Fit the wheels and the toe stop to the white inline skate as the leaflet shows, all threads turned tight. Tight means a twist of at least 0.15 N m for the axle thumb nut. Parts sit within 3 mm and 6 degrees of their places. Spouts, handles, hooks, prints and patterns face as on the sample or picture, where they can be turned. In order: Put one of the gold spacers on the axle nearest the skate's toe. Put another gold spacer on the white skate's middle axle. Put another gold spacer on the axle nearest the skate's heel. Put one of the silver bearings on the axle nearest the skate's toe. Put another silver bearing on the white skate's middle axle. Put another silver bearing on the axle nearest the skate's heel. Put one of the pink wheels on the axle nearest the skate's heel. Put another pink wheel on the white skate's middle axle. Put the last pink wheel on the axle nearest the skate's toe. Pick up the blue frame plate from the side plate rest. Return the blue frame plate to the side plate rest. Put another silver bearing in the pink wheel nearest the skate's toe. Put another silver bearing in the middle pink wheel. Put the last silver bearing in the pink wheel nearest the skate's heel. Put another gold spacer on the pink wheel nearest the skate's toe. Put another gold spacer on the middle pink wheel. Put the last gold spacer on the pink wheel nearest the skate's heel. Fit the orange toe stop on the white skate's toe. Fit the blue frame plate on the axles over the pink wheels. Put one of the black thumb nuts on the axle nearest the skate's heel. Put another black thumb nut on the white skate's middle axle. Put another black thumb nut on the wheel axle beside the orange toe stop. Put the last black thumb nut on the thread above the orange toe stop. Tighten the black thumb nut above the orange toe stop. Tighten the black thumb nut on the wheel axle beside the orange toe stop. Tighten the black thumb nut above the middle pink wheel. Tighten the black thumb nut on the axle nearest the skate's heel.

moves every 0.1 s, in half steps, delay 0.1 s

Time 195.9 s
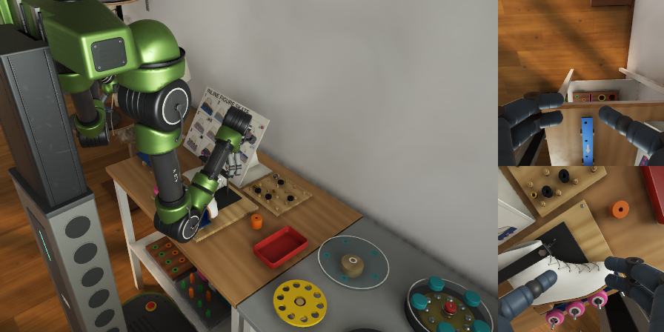C534 R487697529499600500524500403055t500463634i512535635m488535635e450688450 L352698641500600499583500555039t500528629i512473631m488473631e358681557

R640518573487542499500
R625510598484540501500
R610500622481538500500
R597498635478536499500
R583510639477532498500
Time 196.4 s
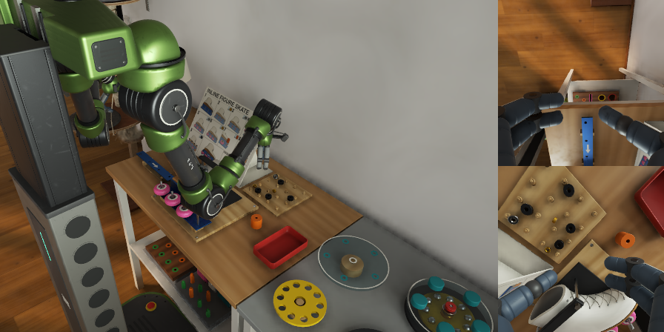C534 R514699545497599490497490401055t500463634i512535635m488535635e466682469 L352698641500600499583500555039t500528629i512473631m488473631e358681557

R570532633477528498500
R552572609482522497500
R534608578489516497500
R519624545493508497500
R507618522
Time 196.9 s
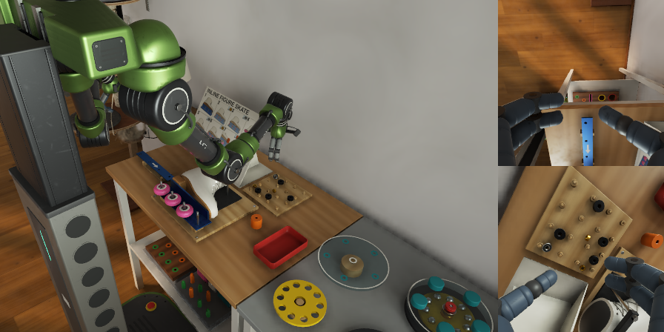C534 R526713568494597476480475405055t500463634i512535635m488535635e479667493 L352698641500600499583500555039t500528629i512473631m488473631e358681557

R500598507
R497578499
R496550498
hold
R499510498
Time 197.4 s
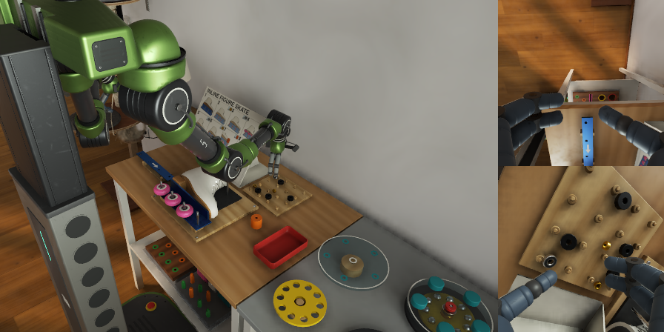C534 R527728569495597476479475405055t500463634i512535635m488535635e479667493 L352698641500600499583500555039t500528629i512473631m488473631e358681557

hold
hold
hold
R499498494503502501500t500492510i500509511m500509511
R499500491504502500500t500485511i500517511m500517511
R499502487t500482509
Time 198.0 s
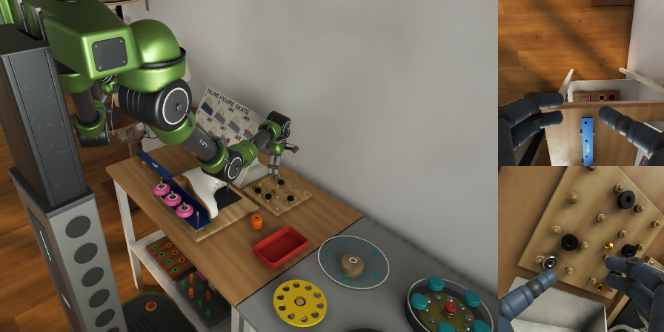C534 R526728569495597476479476405060t500461637i512538639m488538638e478667493 L352698641500600499583500555039t500528629i512473631m488473631e358681557

R498502485506500499500t500488503i500511502m500511502
R498502485m500505501
R496502486506500499500
R497502488
R496504486506500499500
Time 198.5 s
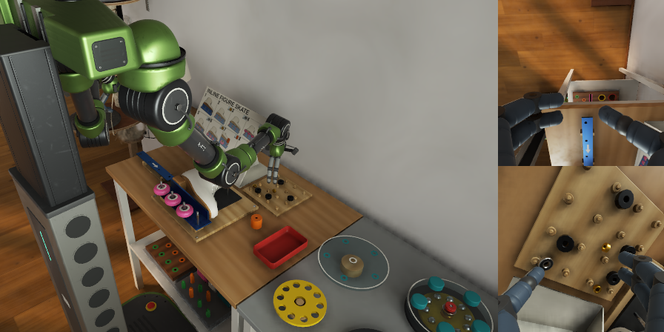C534 R526729567495598480478479405094t500444645i512555646m488555647e477670490 L352698641500600499583500555039t500528629i512473631m488473631e358681557

R499502487
R498504485506500499500
R498502485
R497502488504500500500
R498502489504500500500
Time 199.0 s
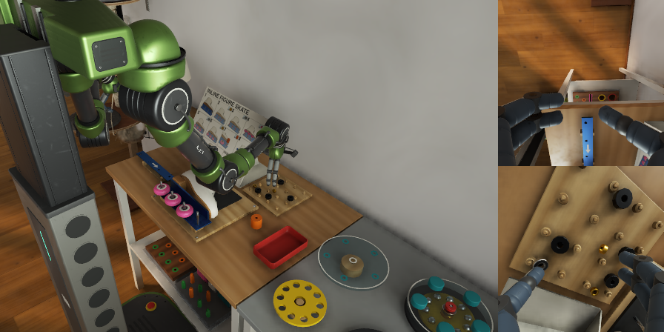C534 R526730565496599483478483404095t500444645i512555646m488555647e475673485 L352698641500600499583500555039t500528629i512473631m488473631e358681557

hold
hold
hold
hold
R501504497
R499510498
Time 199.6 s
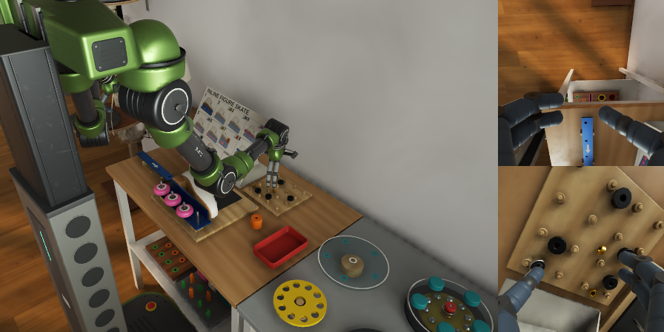C534 R525730564496599485478485404095t500444645i512555646m488555647e474674484 L352698641500600499583500555039t500528629i512473631m488473631e358681557

R500516500
R499518498
R500514496
R497510492
R495510489498500501500
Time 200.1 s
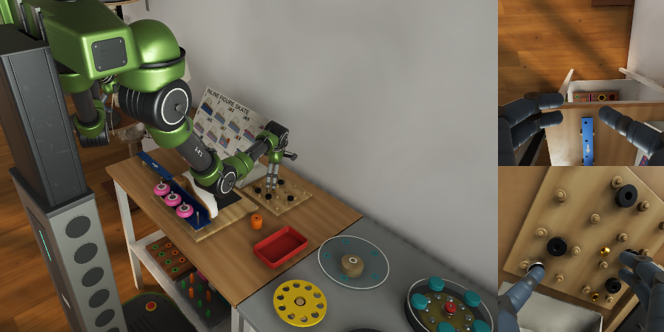C534 R525733564497599485478485404094t500444645i512555646m488555647e474674484 L352698641500600499583500555039t500528629i512473631m488473631e358681557

R493510485t500499500
R494508480
R494508475
R495508473
R494508471t500504501
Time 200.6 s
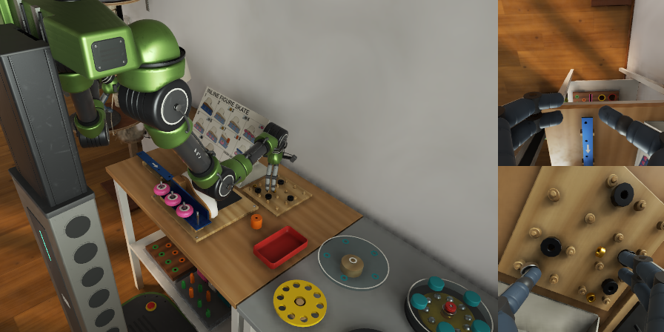C534 R525733562497599486478486403099t500440645i512555646m488555647e473675482 L352698641500600499583500555039t500528629i512473631m488473631e358681557

R492508472
R490508473t500505501
R489506474
R489500479t500502500
R490498485t500499500
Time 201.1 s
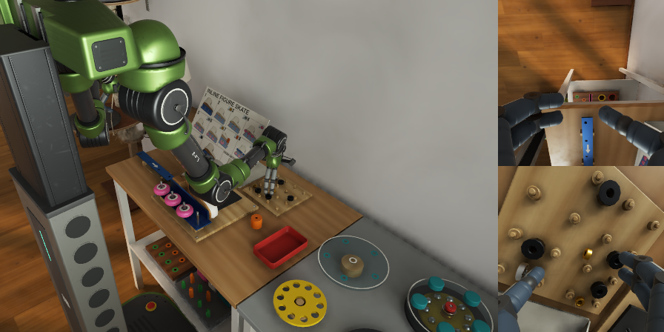C534 R523735558496599485478484404094t500445646i512555646m488555647e471678479 L352698641500600499583500555039t500528629i512473631m488473631e358681557

hold
hold
hold
R501498497
hold
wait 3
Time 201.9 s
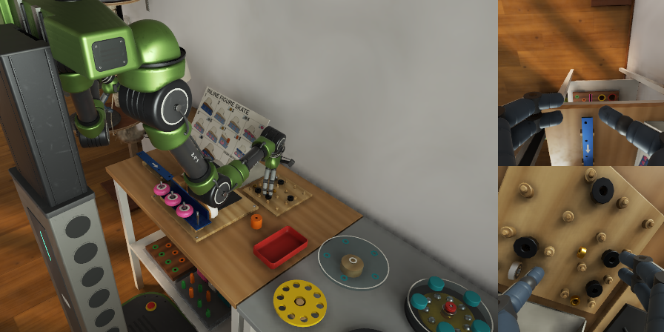C534 R522734556496599484478484404095t500443646i512555646m488555647e470678478 L352698641500600499583500555039t500528629i512473631m488473631e358681557

R501498497
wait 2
R499482498
R500468500
R507464512
R515472524
R522484536
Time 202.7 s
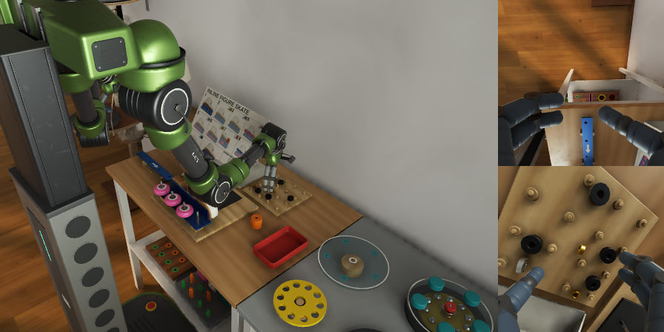C534 R523730558496599485478484404095t500443646i512555646m488555647e471677479 L352698641500600499583500555039t500528629i512473631m488473631e358681557

R527494540
R524504535
R517512523
R506512506
R500506493
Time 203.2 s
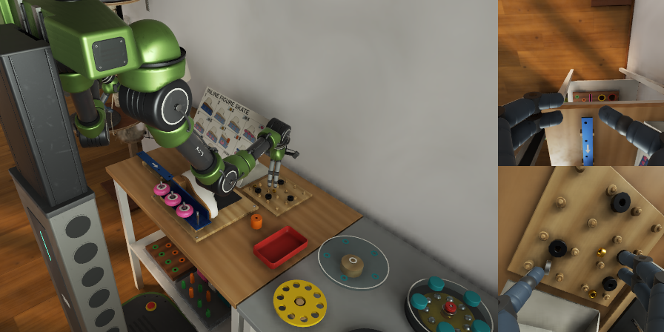C534 R527730564496599484478484404095t500443646i512555646m488555647e475673485 L352698641500600499583500555039t500528629i512473631m488473631e358681557

R495502484
R493500481
R493498481
R494498483
R496498486
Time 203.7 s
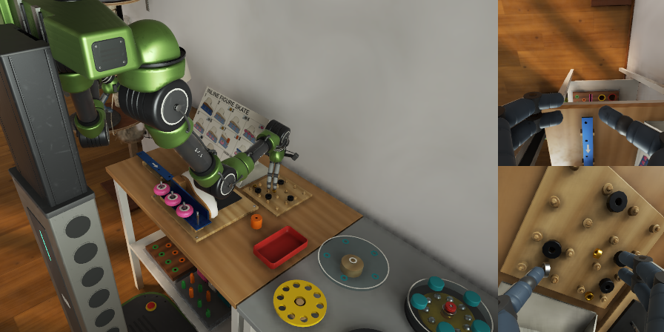C534 R526731562496599485478484404095t500443646i512555646m488555647e474675483 L352698641500600499583500555039t500528629i512473631m488473631e358681557

hold
hold
hold
R501498502502500499500t500504500i500495500m500496500
R500498507504500500500t500512499i500487498m500488499
R500498512506500499500i500487497m500488498
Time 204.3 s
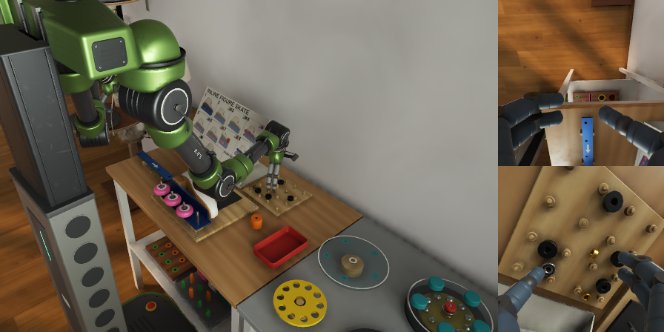C534 R526731561496599485478484404090t500446646i512553646m488553647e473675482 L352698641500600499583500555039t500528629i512473631m488473631e358681557

R500498512506500499500t500512493i500487491m500488493
R500498512506500499500t500513486i500486486m500486485
R501498513506500499500t500512486i500488488m500488487
R501498513506500499500t500511490i500489493m500490491
R501500513506500499500t500511496i500490498m500490497
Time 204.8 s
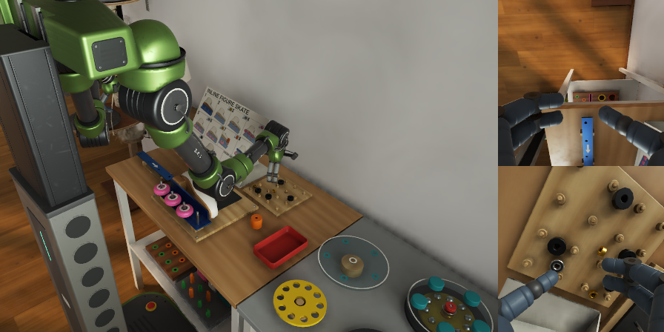C534 R526731564497599489478489403044t500468631i512529631m488530631e473675483 L352698641500600499583500555039t500528629i512473631m488473631e358681557

R502502511506500499500t500510499i500489499m500489499
R500502512506500499500t500505500i500495500m500495500
R500502512506500499500t500505500i500495500m500495500
R500504512506500499500t500502499i500499500m500498500
R500504512506500499500t500510495i500493497m500492497
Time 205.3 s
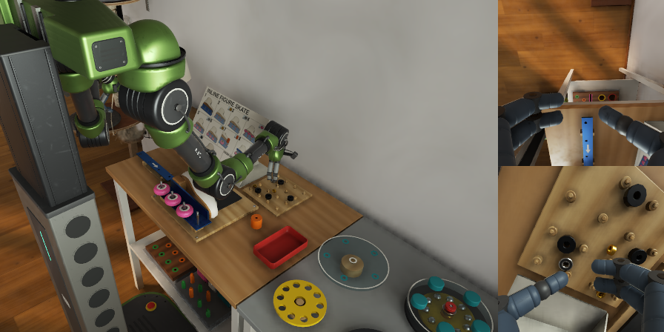C534 R526731567498600493478492403025t500478629i512519631m488521631e474675483 L352698641500600499583500555039t500528629i512473631m488473631e358681557

R502506511506500499500t500503499i500498499m500498499
R502506511506500499500t500509496i500493497m500493497
R501508509506500499500t500498503i500502502m500502502
R499508510506500499500m500502502
R499508510506500499500i500504502
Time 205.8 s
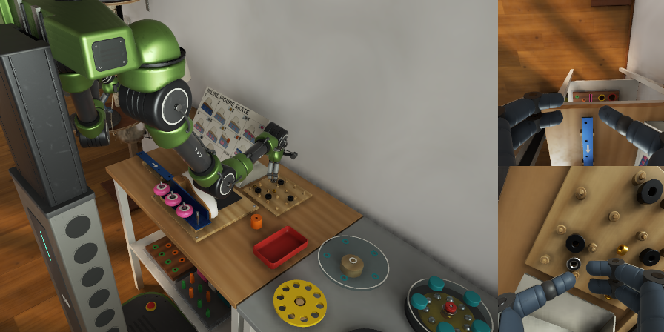C534 R526733570499600497478497402016t500483629i512516630m488517630e473675483 L352698641500600499583500555039t500528629i512473631m488473631e358681557

R499508510506500499500
R501508509
R501506506504500500500
hold
hold
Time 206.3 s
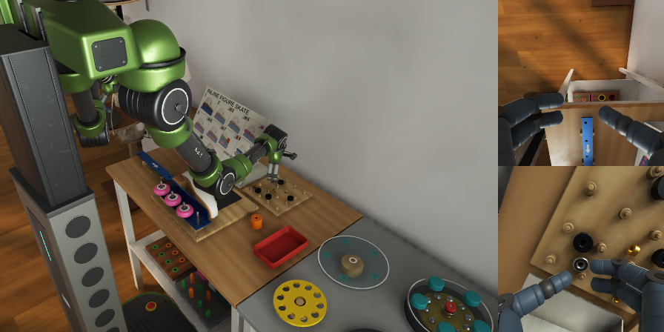C534 R526735572500600500478500402020t500481630i512518631m488518631e474675484 L352698641500600499583500555039t500528629i512473631m488473631e358681557

hold
hold
R498512497
R498526497
R498532497
R501530497
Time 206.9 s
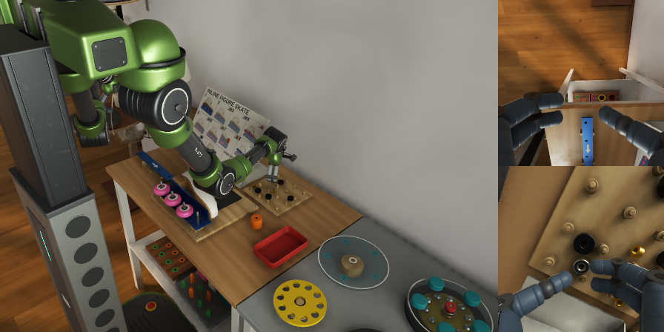C534 R526737572500600500478500402020t500481630i512518631m488518631e474675484 L352698641500600499583500555039t500528629i512473631m488473631e358681557

R501518497
R501510497500500500500
hold
hold
hold
Rt500504500i500496500m500496500
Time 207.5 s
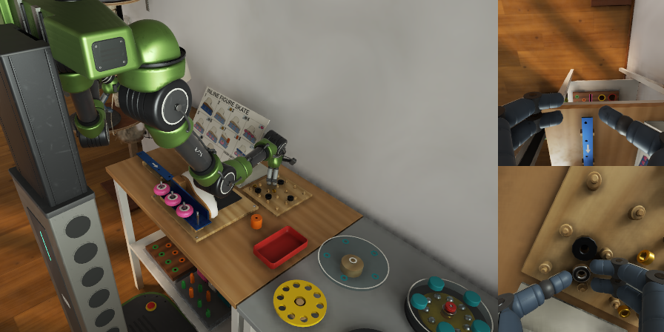C534 R526740572500600500478500402019t500481630i512518631m488518631e474674484 L352698641500600499583500555039t500528629i512473631m488473631e358681557

Rt500505500i500495500m500495500
Rt500505500i500495500m500495500
Rt500505500i500495500m500495500
Rt500501499i500499499m500499499
Rt500504497i500497498m500497498
Rt500505497i500496497m500496497
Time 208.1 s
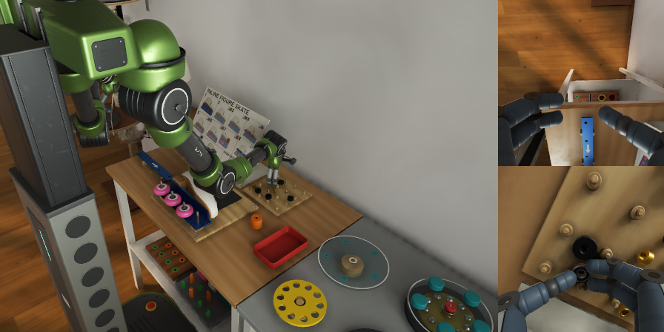C534 R526740572500600500478500402010t500486630i512514631m488514632e474674484 L352698641500600499583500555039t500528629i512473631m488473631e358681557

Rt500505497
Ri500495497m500495497
Rt500506497
Ri500494497
Rt500507496m500494497
hold
Rt500508496i500493497m500493497
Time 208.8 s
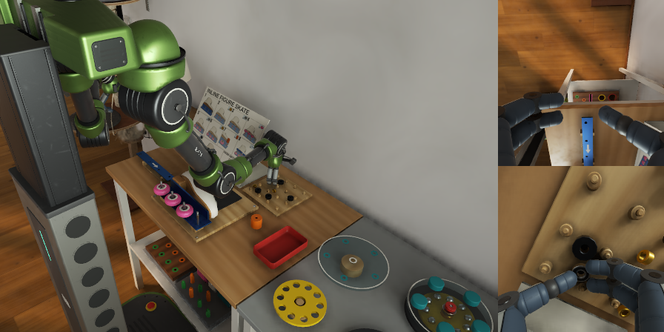C534 R526740572500600500478500402009t500487629i512514631m488513630e474674484 L352698641500600499583500555039t500528629i512473631m488473631e358681557

hold
Rt500509495i500492496
hold
R501494497
R501482497
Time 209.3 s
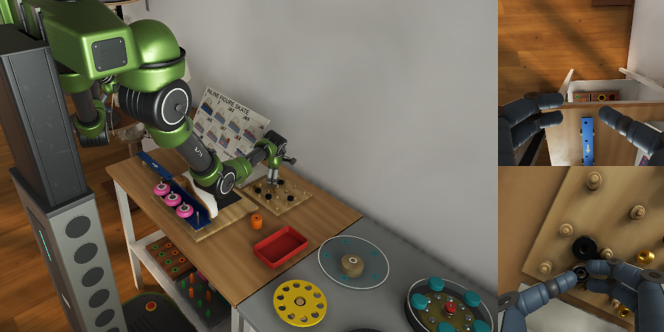C534 R526740572500600500478500402009t500487629i512514631m488513631e474674484 L352698641500600499583500555039t500528629i512473631m488473631e358681557

R499458498
R499430498
R499396498
R500364496
R491344489500498500500
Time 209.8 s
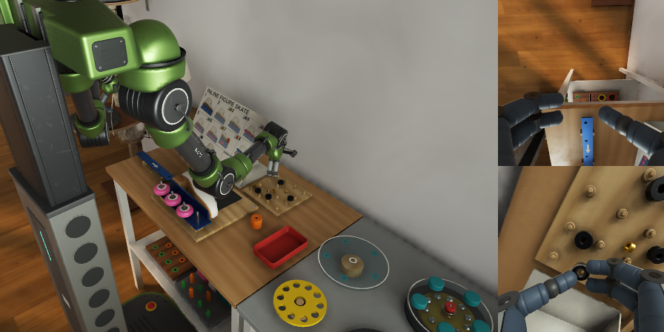C534 R526729572500600500478500402009t500487629i512514631m488512631e473675483 L352698641500600499583500555039t500528629i512473631m488473631e358681557

R481334477500496500500
R458348456498492501500
R432372429498486501500
R407406405498480501500
R390436389498476501500
